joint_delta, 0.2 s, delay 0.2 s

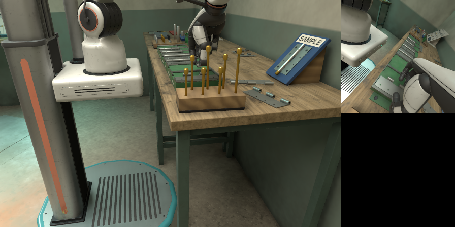R joints 33 6 125 1 85 -160, 380 -111 901, -5 -11 -99, 0 99 -11, 25, tips 23 34 155, 24 99 156, 9 62 105, -14 58 93, -31 57 83. Torso joints 471. Base. Camera 165 -906 1118, 13 89 -43, 99 -16 -2

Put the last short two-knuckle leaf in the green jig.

R471502490514497527491t501506500i501495500m500499500r500500501l501500501
